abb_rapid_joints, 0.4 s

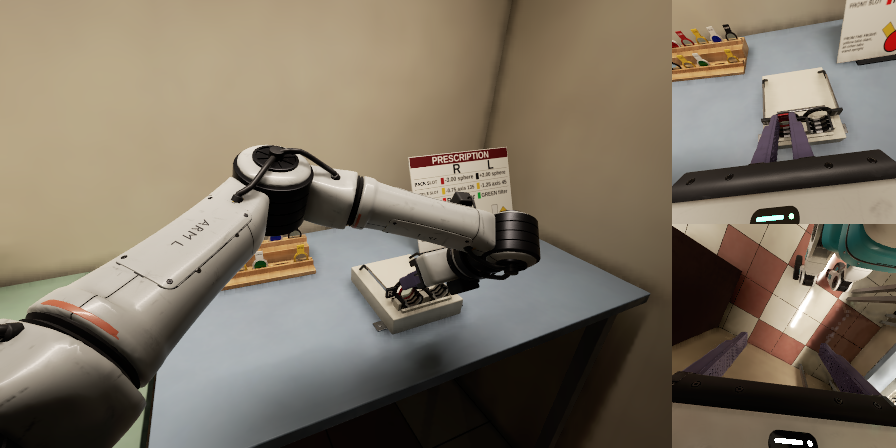R joints -13 134 44 104 138 -99 41, 346 -273 318, 0 0 -100, 0 100 0, 128. L joints 102 28 -113 79 -116 96 118, 610 341 99, 26 66 -71, 93 -38 0, 18. Torso joints 356. Base. Head 46 26. Camera 134 66 477, 63 65 -43, 72 -70 0
T_ROB_R: MoveAbsJ [-12.7,133.9,43.9,104.2,138.2,-98.7,40.7], vmax, fine, tool0;
T_ROB_R: g_MoveTo 128.0;
T_ROB_L: MoveAbsJ [102.0,28.0,-112.8,78.6,-116.1,96.4,117.5], vmax, fine, tool0;
T_ROB_L: g_MoveTo 18.0;
Set_torso [355.6];
Set_base [0.0,0.0,0.0];
Set_head [45.8,25.5];

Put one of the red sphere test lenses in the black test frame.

T_ROB_L: MoveAbsJ [102.0,28.0,-112.8,78.5,-116.1,96.3,117.5], vmax, fine, tool0;
T_ROB_L: g_MoveTo 33.0;
